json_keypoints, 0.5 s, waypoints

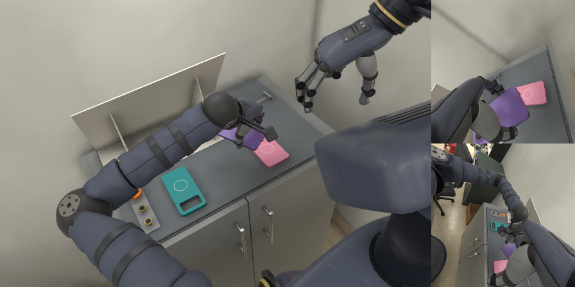R 308 -80 368, 0 -1 -100, 37 93 -1, 77, tips 15 1 124, 24 93 125, 6 93 126, -10 40 66, -22 39 59. L 508 4 150, 21 3 -98, -58 80 -11, 65, tips 16 -7 124, 24 -87 126, 6 -87 125, -10 -43 56, -22 -42 51. Base. Camera -39 222 739, 67 -16 -72, -35 -93 -12
{"right": {"points": [307.7, -78.8, 487.6, 289.8, -124.9, 368.0, 325.6, -34.3, 367.3], "thumb": [15.3, 0.6, 124.3], "index": [24.1, 92.8, 125.4], "middle": [6.0, 93.0, 125.6], "ring": [-9.6, 40.5, 66.0], "little": [-21.5, 39.2, 59.4]}, "left": {"points": [482.9, 1.0, 266.8, 483.3, 38.2, 145.1, 533.0, -30.2, 154.0], "thumb": [15.5, -7.2, 124.1], "index": [23.9, -87.2, 125.6], "middle": [6.4, -87.1, 125.4], "ring": [-10.0, -43.1, 56.0], "little": [-22.1, -42.3, 50.8]}, "base": [0.0, 0.0, 0.000]}

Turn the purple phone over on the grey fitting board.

{"right": {"points": [307.3, -78.7, 487.9, 289.5, -124.7, 368.2, 325.2, -34.3, 367.6], "thumb": [15.3, 1.0, 124.3], "index": [24.0, 92.3, 125.4], "middle": [5.9, 92.4, 125.6], "ring": [-9.6, 40.5, 66.1], "little": [-21.4, 39.2, 59.4]}, "left": {"points": [491.4, 13.9, 239.3, 465.7, 37.1, 119.2, 518.4, -8.9, 119.4], "thumb": [16.8, -40.1, 118.2], "index": [22.8, -70.6, 124.6], "middle": [6.5, -71.0, 123.2], "ring": [-10.2, -42.9, 55.9], "little": [-21.7, -42.3, 50.7]}, "base": [-0.1, 0.0, 0.000]}
